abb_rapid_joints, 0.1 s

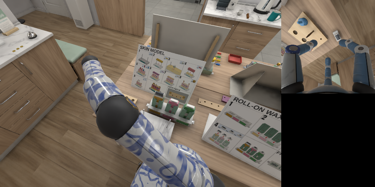R joints -87 50 -37 70 28 69 -60, 289 526 133, 2 -1 -100, -36 93 -1, 66, tips 0 -41 146, 36 21 147, -36 20 147. Torso joints 578. Base. Camera 6 181 733, 53 24 -81, 41 -91 0
MoveAbsJ [-86.9,50.4,-36.7,69.7,28.4,68.8,-60.4], vmax, fine, tool0;
g_MoveTo 66.4;
Set_thumb [0.0,-41.0,146.4];
Set_index [36.1,20.6,146.9];
Set_middle [-35.7,20.1,146.7];
Set_torso [578.4];
Set_base [0.0,0.0,0.0];

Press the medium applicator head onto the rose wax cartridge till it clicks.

MoveAbsJ [-87.6,55.4,-35.1,66.6,30.1,66.3,-58.0], vmax, fine, tool0;
g_MoveTo 66.2;
Set_thumb [0.0,-40.5,146.4];
Set_index [35.9,20.4,146.9];
Set_middle [-35.6,19.8,146.4];
Set_base [0.0,0.2,0.0];
